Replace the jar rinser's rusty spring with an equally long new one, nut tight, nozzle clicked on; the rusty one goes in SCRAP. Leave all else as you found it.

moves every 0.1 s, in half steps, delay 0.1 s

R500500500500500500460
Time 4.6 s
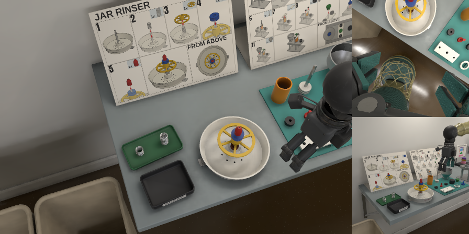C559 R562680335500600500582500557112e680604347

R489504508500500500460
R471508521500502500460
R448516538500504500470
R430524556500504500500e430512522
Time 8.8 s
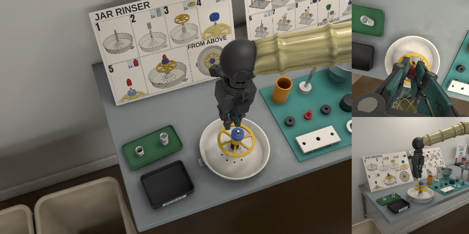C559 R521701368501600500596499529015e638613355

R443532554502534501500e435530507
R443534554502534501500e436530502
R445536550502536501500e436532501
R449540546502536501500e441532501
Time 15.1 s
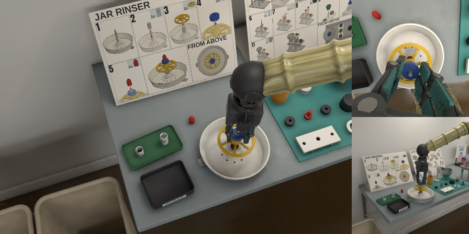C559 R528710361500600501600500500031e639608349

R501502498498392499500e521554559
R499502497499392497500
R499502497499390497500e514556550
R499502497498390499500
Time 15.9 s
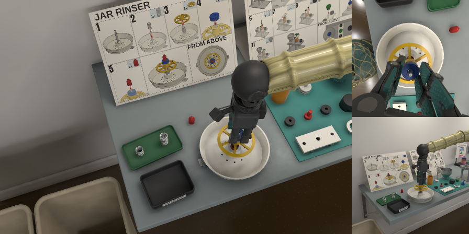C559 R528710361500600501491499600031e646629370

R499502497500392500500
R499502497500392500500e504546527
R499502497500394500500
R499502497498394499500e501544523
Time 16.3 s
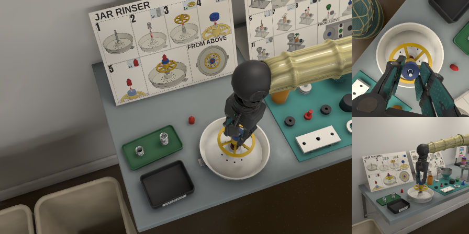C559 R528710361499600501421499561031e647639377

R500502496498396499500
R500502496498398499500e499540520
R500502496500396500500
R500502496498396499500e498538517
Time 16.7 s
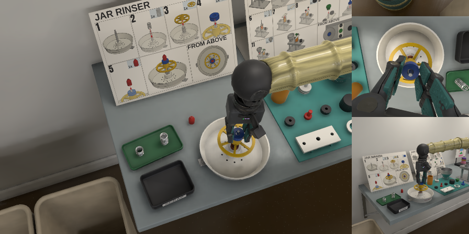C559 R528710361500600500401500487031e647647381

R502502496498402499500
R502502496498410499500e497534514
R500502496500442500500
R500502496500478500500
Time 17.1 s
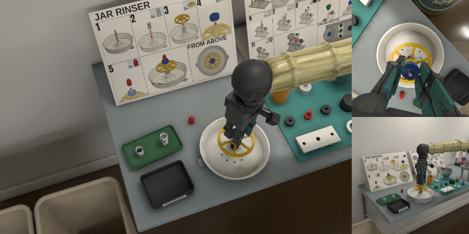C559 R528710361499600500432500427031e647654384

hold
hold
R500500500500500500500
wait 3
R499502497498508499511
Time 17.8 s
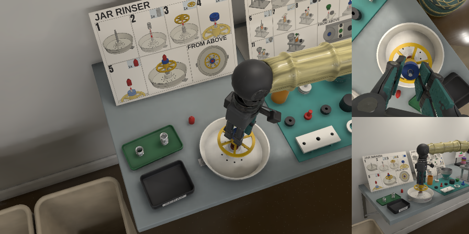C559 R528710361499600500435500424031e647655384

R500502496498520499500
R501502498500544500500
R500500500500570500500e502480492
R498498499500588500500
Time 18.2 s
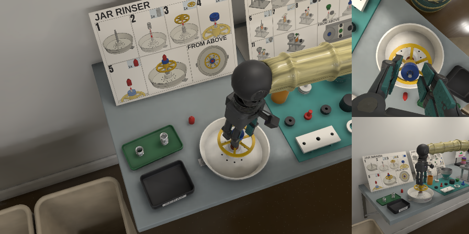C559 R529710361500600500422500437042e647653383

R500500500500598500500e502470488
R501498498500602500500
R500498500500606500500e502466483
R498498499500604500500
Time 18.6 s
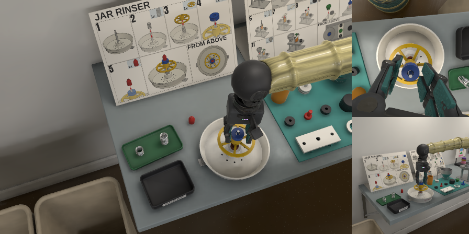C559 R529710361500600500401500515042e647646380

R500500500500604500500e499462479
R501498498502604501500e499462479
R500500500500604500500
R498498499500604500500e496458473
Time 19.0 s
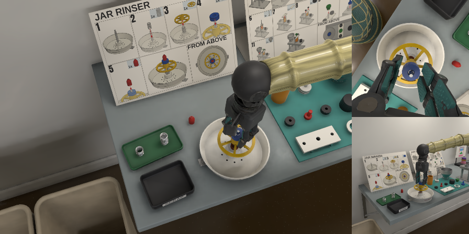C559 R528710361500600500443500582042e647638376

R500498500500606500500
R501498498500604500500e495458470
R499498497500604500500
R500500500500604500500e491456466
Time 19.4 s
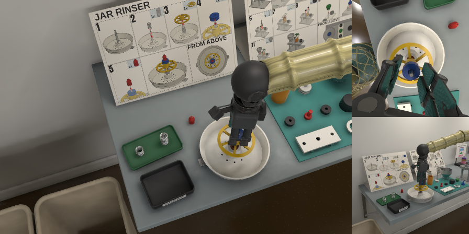C559 R529710361500600500520500598042e646629370

R500498500502604501500e492456464
R500498500502604501500
R498498499500604500500e485454456
R498498499500604500500
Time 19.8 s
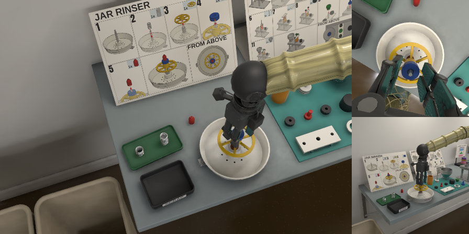C559 R529710361500600500584499554042e643618361

R500500500500604500500e481454450
R501498498500604500500
R501498498500604500500e477454445
R498498499502604501500
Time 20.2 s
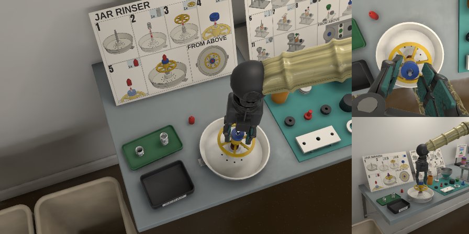C559 R529710361501600500597499476042e639608349

R500500500502602501500e470458437
R500498500500594500500
R500498500500582500500e471472447
R500500500502548501500
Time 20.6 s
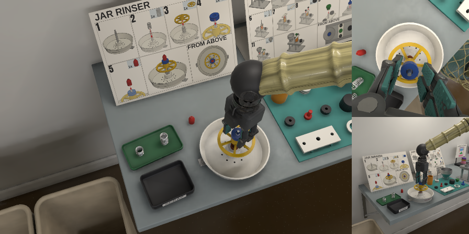C559 R529710361501600499554499416042e632599336

R500500500502516501500
hold
hold
R499500497500490500484
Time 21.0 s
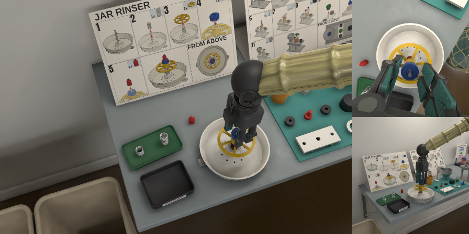C559 R529710361500600500541500409042e630597331

R499500497500476500500
R500500500498454499500
R502500496498430499500e527528552
R502500496498412499500e534538565
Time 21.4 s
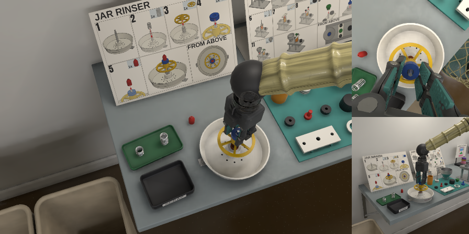C559 R528710361500600500564500423031e632598335

R501500498498400499494e535544568
R501500498498394499500e533548567
R501500498498394499500e529550565
R501500498498394499500e525552560
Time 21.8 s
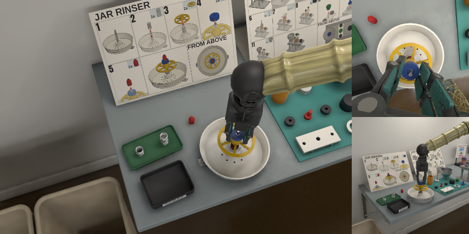C559 R528710361500600501599500489030e639607348

R501500498498394499500e522552557
R501500498498396499500e518552552
R501500498498396499500e515552549
R499500497500396500500
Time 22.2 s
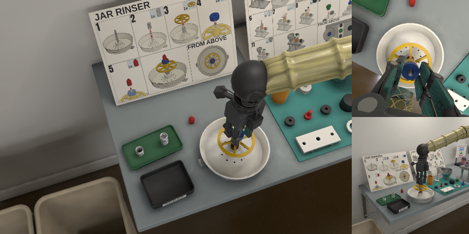C559 R528710361500600501577500564030e644618360

R499500497500396500500e510550541
R499500497500394500500
R499500497498394499500e508548536
R499500497498396499500
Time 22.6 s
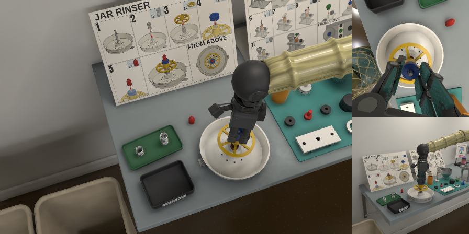C559 R528710361500600501507499600030e646628369

R499500497500396500500e505546530
R499500497500396500500
R499500497498396499500e502544526
R499500497498396499500
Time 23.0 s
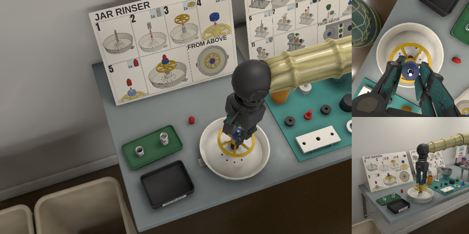C559 R528710361500600501433499574030e647637375

R499500497500394500500e501542523
R499500497500394500500
R499500497498396499500e499540520
R499500497498396499500
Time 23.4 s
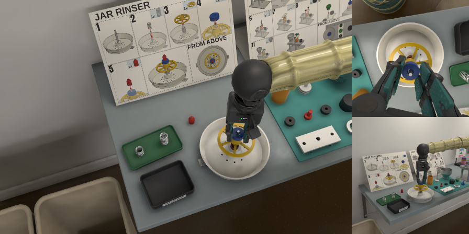C559 R528710362499600500400499502030e647646380

R501500498498396499500e496538516
R501500498500404500500
R501500498500420500500e496528512
R501500498501452498500
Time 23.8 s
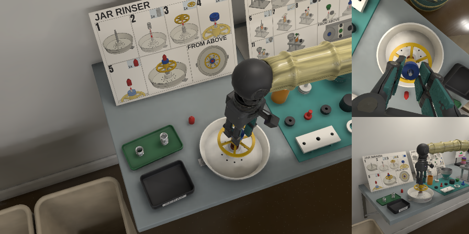C559 R528710362499600500426499433030e647653384

hold
hold
hold
R501500498500508500511
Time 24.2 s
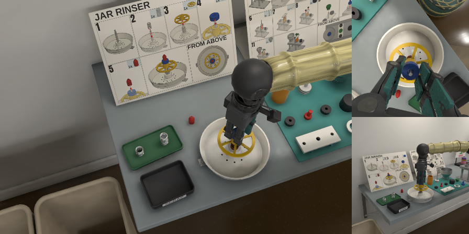C559 R528710362499600500435499424030e647656385

R501500498500522500500
R501500498501546498500e498488495
R499500497501570498500
R498500499500588500500e500470487
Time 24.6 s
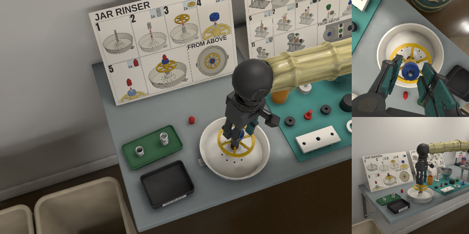C559 R529710361500600500418500443042e647654384

R498498499499600502500
R500500500500604500500e503468486
R500500500500604500500
R500500500500604500500e502466483
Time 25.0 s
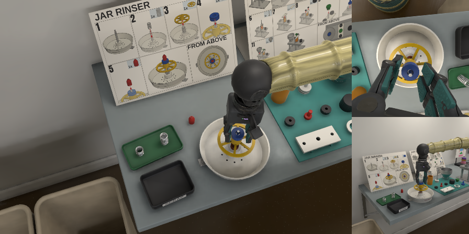C559 R528710361500600500401500516042e647647381

R501496498500604500500
R501498498500604500500e499462479
R498498499500604500500
R498500499499604502500e497460476
